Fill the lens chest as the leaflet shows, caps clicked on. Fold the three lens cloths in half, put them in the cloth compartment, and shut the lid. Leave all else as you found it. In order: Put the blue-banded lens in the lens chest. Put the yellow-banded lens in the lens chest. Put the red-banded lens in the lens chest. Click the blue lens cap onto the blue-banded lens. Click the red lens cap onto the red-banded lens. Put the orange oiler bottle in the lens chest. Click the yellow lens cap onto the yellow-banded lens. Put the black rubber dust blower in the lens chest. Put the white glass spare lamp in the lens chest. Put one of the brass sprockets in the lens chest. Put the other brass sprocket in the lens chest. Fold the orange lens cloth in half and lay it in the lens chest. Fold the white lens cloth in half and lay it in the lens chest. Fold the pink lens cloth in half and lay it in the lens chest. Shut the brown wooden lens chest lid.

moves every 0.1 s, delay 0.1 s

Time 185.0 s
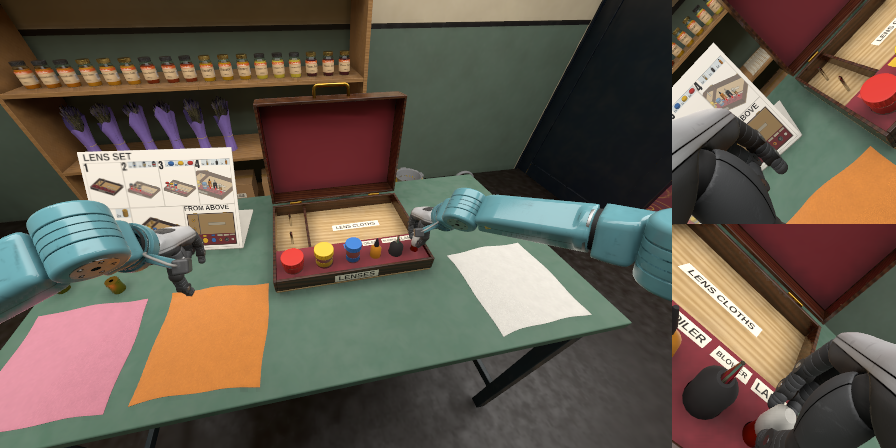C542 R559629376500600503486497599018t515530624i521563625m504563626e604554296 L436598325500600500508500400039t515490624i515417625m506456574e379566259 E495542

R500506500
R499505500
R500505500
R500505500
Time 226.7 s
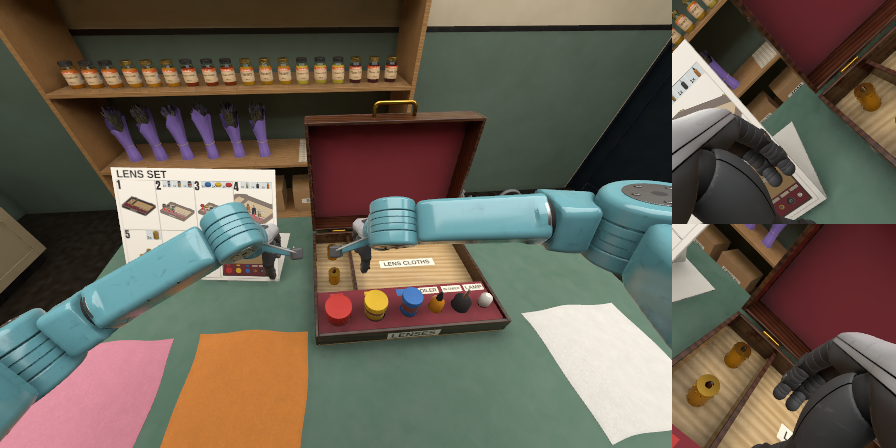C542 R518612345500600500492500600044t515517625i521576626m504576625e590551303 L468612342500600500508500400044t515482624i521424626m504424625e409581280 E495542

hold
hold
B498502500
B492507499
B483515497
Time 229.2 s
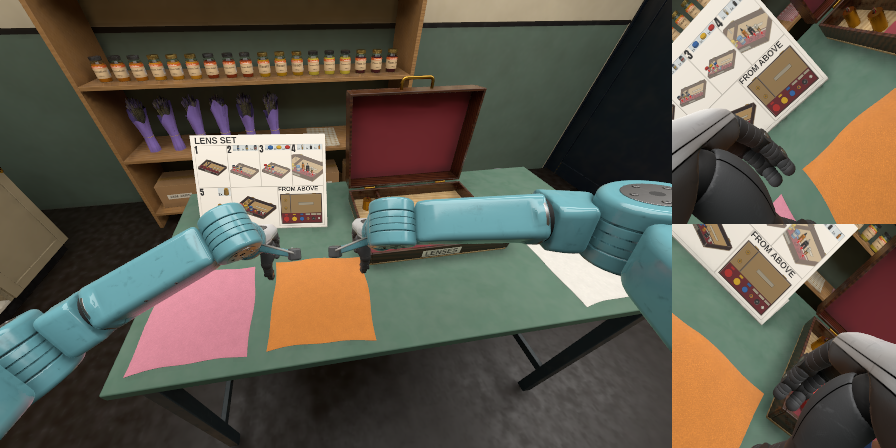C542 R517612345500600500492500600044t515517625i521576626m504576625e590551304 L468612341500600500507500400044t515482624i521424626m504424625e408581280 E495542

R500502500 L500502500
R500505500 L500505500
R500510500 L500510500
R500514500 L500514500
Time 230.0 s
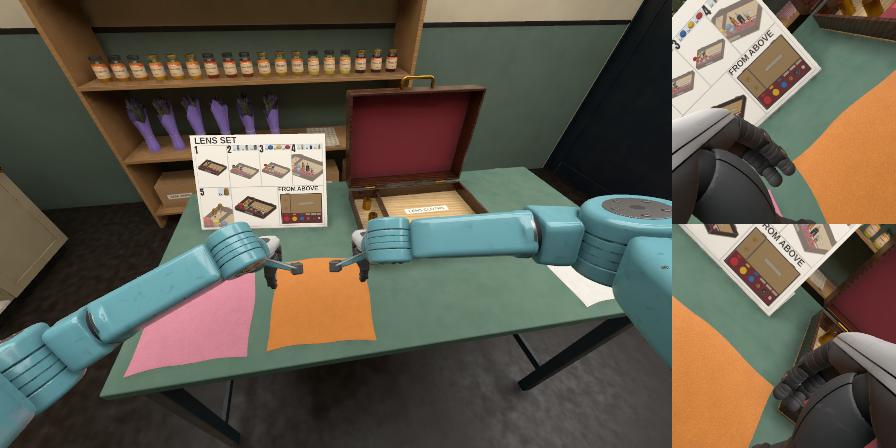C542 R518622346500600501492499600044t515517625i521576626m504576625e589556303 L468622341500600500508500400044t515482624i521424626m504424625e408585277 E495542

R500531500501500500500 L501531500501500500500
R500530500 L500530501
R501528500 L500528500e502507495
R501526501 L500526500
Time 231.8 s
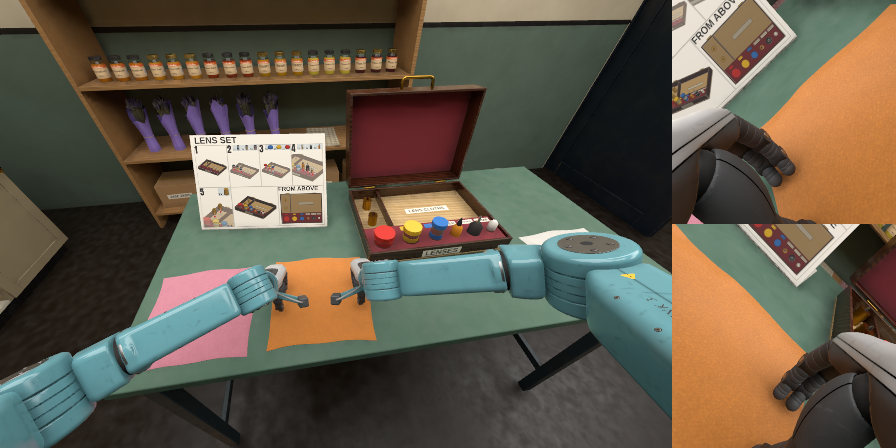C542 R518645346500600502492498600044t515517625i521576626m504576625e585569301 L468645342500600502508502400044t515482624i521424626m504424625e411593271 E495542

hold
Rt501500500 L500505500
L500504500
hold
Li500499499
hold
Rt502500500
hold
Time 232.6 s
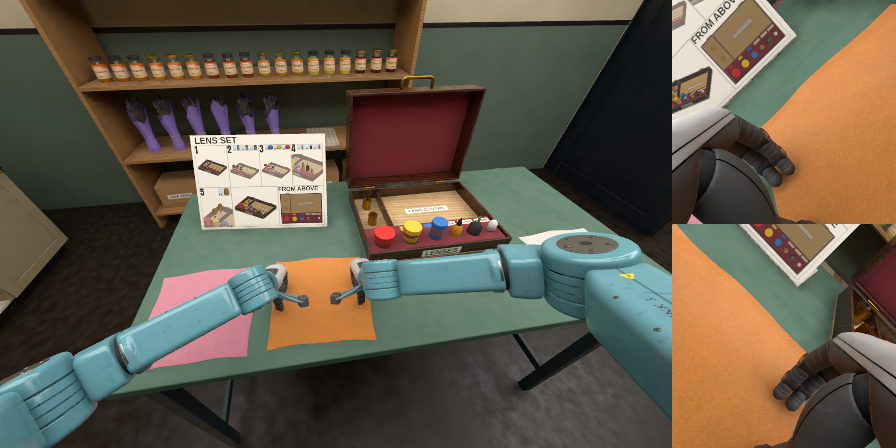C542 R518645346500600501492499600044t514517624i521576626m504576625e585569301 L468645342500600501508501400044t515483624i521423625m504424625e412593272 E495542

hold
Lt501500501i500501501m501499500
R500504500499500500500 L500504500499500500500
Rt502501500
R500503500498500500500 L500504500498500500500
hold
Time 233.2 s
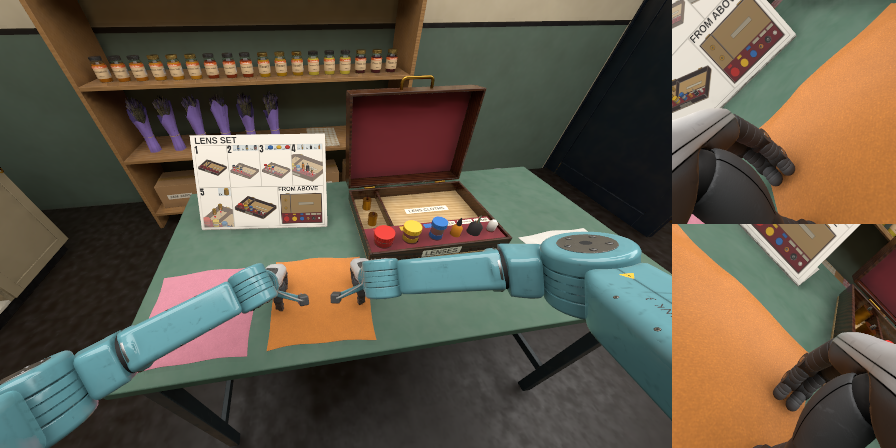C542 R518646346500600500492500600044t515517624i521576626m504576625e584569301 L468645342500600500508500400044t515483625i521424626m505424625e412592272 E495542

hold
Ri501500499 L500503499m499499501
R500504500t500500501m501501500
Lt502500499
Li500500499
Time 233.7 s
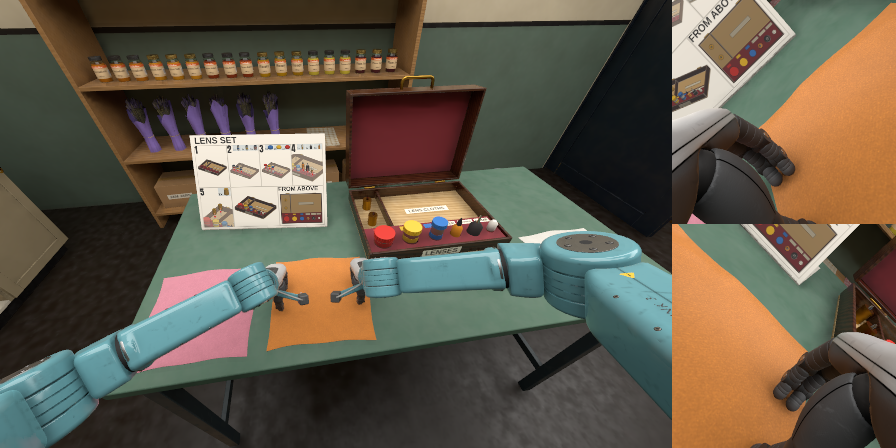C542 R518646346500600500492500600044t516517624i521576625m504576625e584569301 L468645342500600500508500400044t515483625i521424626m504424625e412592272 E495542

Ri500500501m500501501
R501504499t499500500 Lt499500500
hold
L499504500
Rt499500499 Li500500501
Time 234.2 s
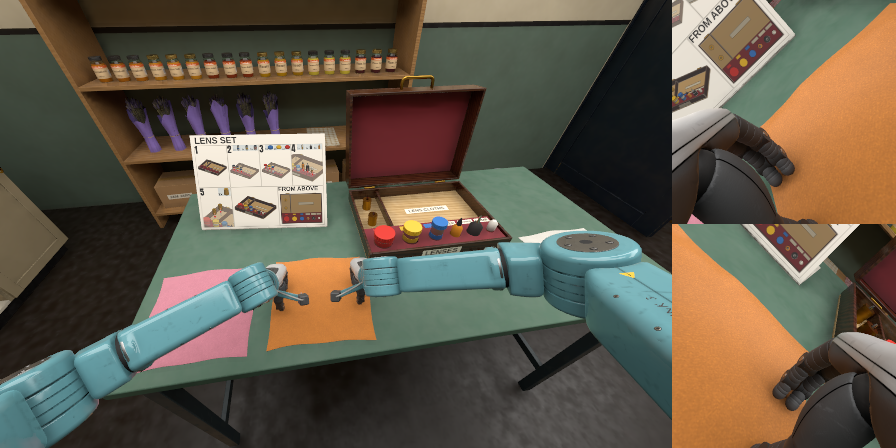C542 R518645346500600499492501600044t515518625i522576626m504576625e584568301 L468645342500600500508500400044t515483624i521424625m504424625e412592272 E495542

Rt499501499i499499499 L499504499500500500500t500498500i500501501m500502500
Rt500505499i499496499m500499500 Lt500495500i500502500m500501500
R501505500t500510499i499494499m500497499 L499505499t500488498i500506499m500504499
Rt501515498i500491499m500495499 Lt501481497i500511498m500507499
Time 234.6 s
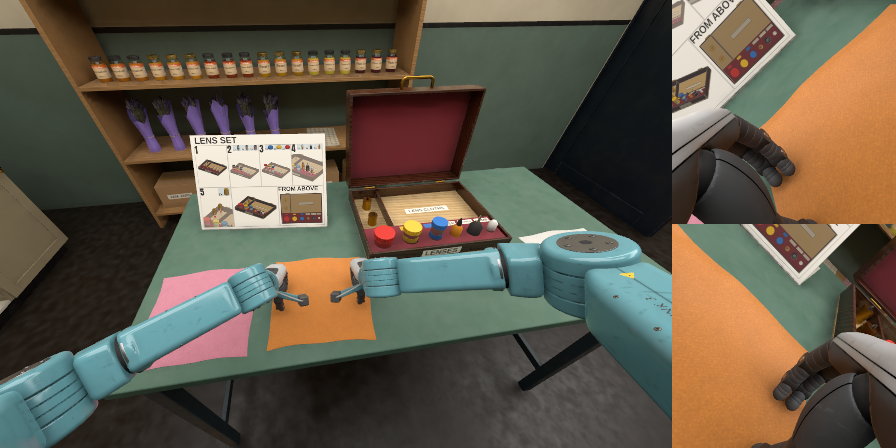C542 R518646346500600500492500600041t515519624i521574625m504576625e584569301 L468645342501600501508501400043t516482624i521425625m504424625e412593272 E495542

Rt501519496i500490498m500494499 Lt501479495i500511498m500508498
Rt502524494i500489497m500492498 Lt501481495i499510498m500509498
Rt501516496i500493499m500493499 Lt500493498i500505499m500508499
R501503498t500504500i500499501 L500504498t499517504i500491502m500499502
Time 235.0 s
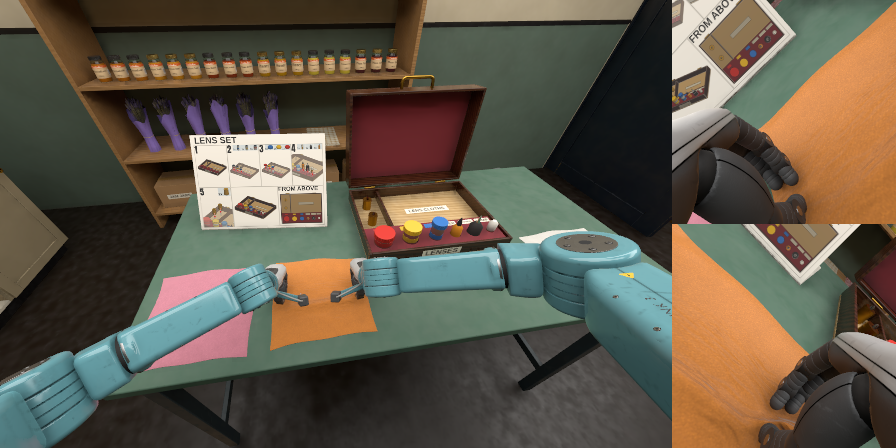C542 R518646346500600499492501600013t516538620i521562622m504571623e584569301 L468646342500600501508501400012t517460620i521438623m504430623e412593271 E495542

R500500500500500500500t499495503i500502502m500497501 L500500500500500500500
Rt499495502i500501501m500496501 Lm500496502
Rt500499501i500499500m500496500 Lt499508501i500494501m500496502
Rt500502500i500497500m500496500 Lt499506501i500498501
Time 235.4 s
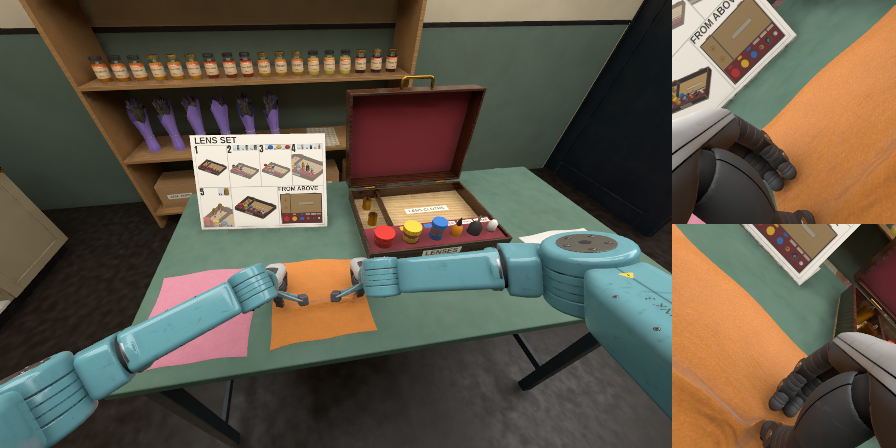C542 R518646347500600500491500600013t516536622i521562624m504567624e584569301 L468645342500600501508501400032t515476624i521428625m504429625e412593272 E495542

Rm500496500 Lt499506501
Li500499500m500496501
Rt500499501
Rt500497501i500501500 Lt500502501i501500500m500498501
R500502499t500506499i500496499m500495499 Lt500495500i500505500m500505500
R500503499t502516493i500489496m500491497 L500503499
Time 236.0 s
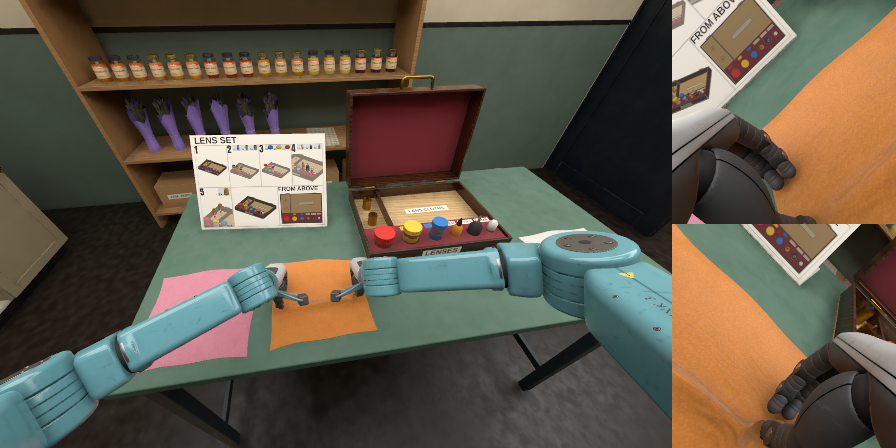C542 R517646347500600500491500600010t516537623i521560624m504565625e584569301 L468645342500600501508501400037t515479624i521427625m504428625e412593272 E495542

R500504499t502522491i499486495m500490497 L500504499t500494500i500506500m500506500
Ri499488495m500491497 Lt500493500i500505500m500506500
R501503500 Lt500498500i500505500m500506500
R501504501t502514493i500488495m500494498 Li500506500m500502499
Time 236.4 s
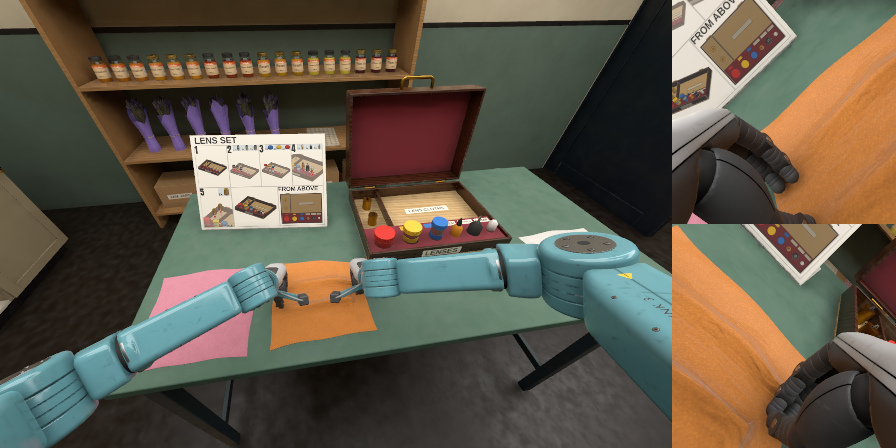C542 R517646346500600500491500600000t516547620i520555623m504559623e584569301 L468645343500600501508501400030t515477625i521434626m504432626e412593272 E495542

Rm500493498 L500505500i500506500
Rt502515493i500487495 Li500506500
Li500506500
R502505500i499487495m501493498 Li500506500
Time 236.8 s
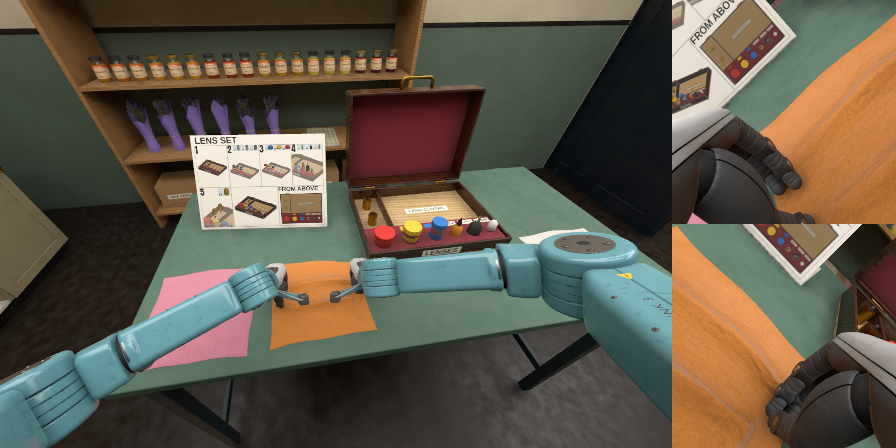C542 R517646347500600500491500600000t515547620i521554623m504557623e584569301 L468645343500600501508501400025t514477625i521441626m504434625e412593272 E495542

Rt503515493i498486495 Li500507499
Rt503516492i498486494 Lt501494499i500504499
R502505499m500493497 Lt502482496i499511496m500505499
R502505499t504517492i500486493m500492497 Lt503471491i498517492m500508497
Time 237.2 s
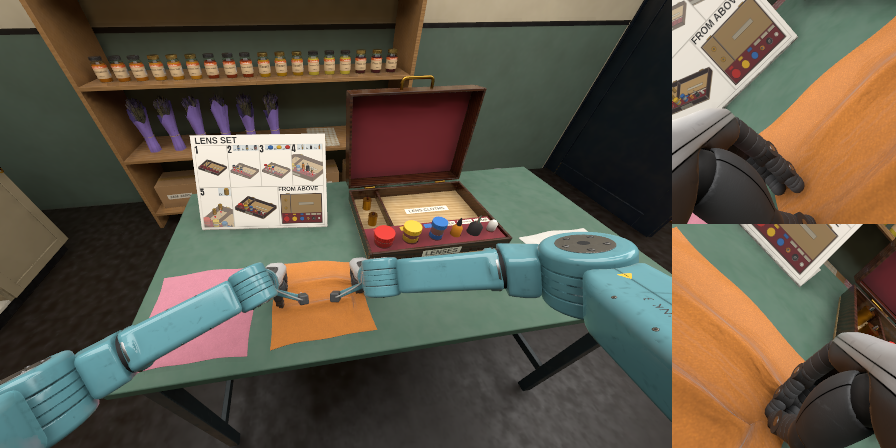C542 R517646347500600500491500600000t515547620i520554624m504556624e584569301 L468645343501600501508501400023t514477625i521445626m504434625e412593272 E495542

Rt504517492 Lt504466488i498518491m500510496
Li499512494
Ri498486494 L500502500t503481492m500505499
R502504499t504517492 Lt504482493i498513494m500503500
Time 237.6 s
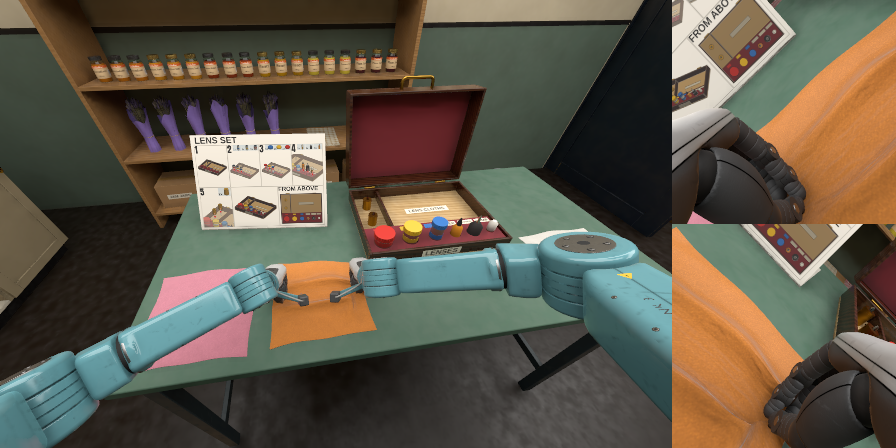C542 R517646347500600500491500600000t515548620i522553623m504556624e584569301 L468646342500600501508501400000t514460621i522454623m504443622e412593272 E495542

L501503500t504481492i497514494m500503500
R500500501500500500500i500485493 L500500501t502505504i500496503m500496504
Lt503502503i501499501m500499503
Rm501491496 Lt503499503i500499501m500500503
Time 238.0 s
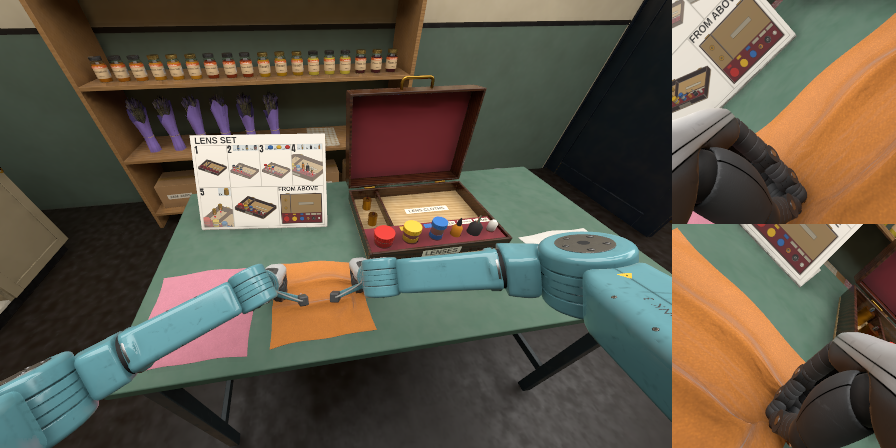C542 R517646347500600500491500600000t514548620i520554624m504556624e584569301 L468646342501600501508501400000t512460622i521454624m504445623e412593272 E495542

R501501500t504517492 Lt502496501m500503501
Ri497485493 Lt502494500m500504500
Lt502492499m500505500
L500502500m500505500
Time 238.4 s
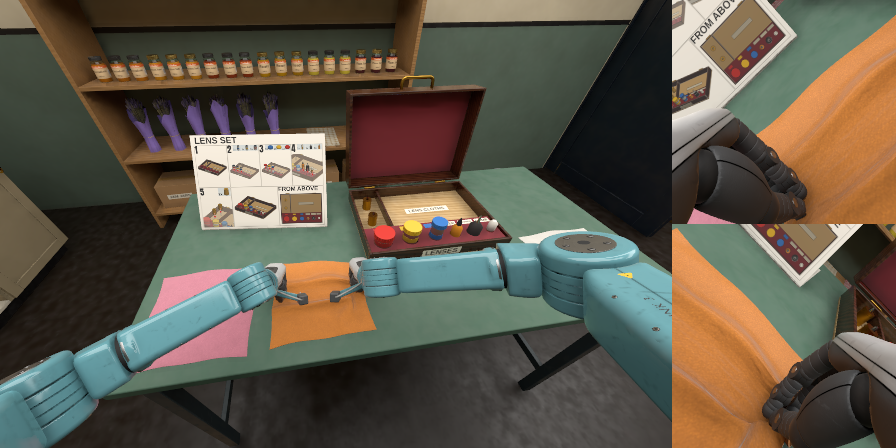C542 R517646347500600500491500600000t515549620i523552624m504556625e584569301 L468645343500600501508501400000t513461625i521451625m504447625e412593272 E495542

Rt504517491 L500499500m500505500
Rm501490496 L500497500t503490497i499505498m500502499
L500496500t503482493i498512495m500504497
L500496500t503488495i499506497m500499498
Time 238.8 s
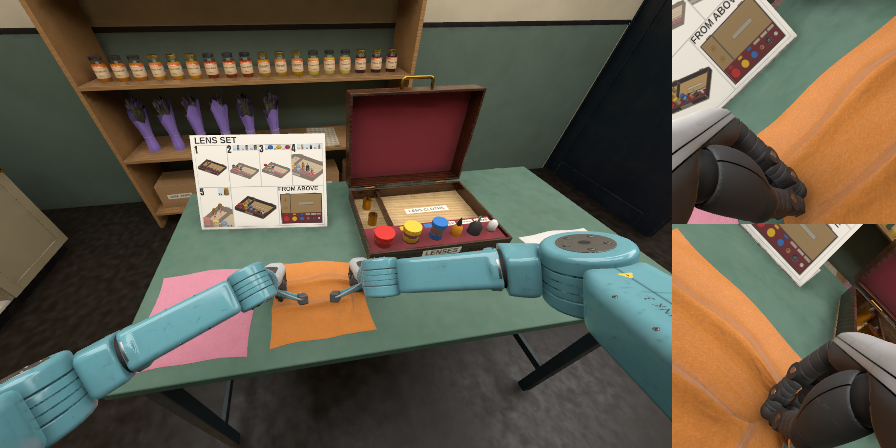C542 R517646346500600500491500600000t515550620i524550623m504556625e584569301 L468645342500600501508501400000t513458625i521450625m504450626e412592272 E495542

Lt502506499i501488502m500489500
Lt503520501i501478501m500480501
Lt502526501i501475500m500479501
Lt501521500i500483499m500487500
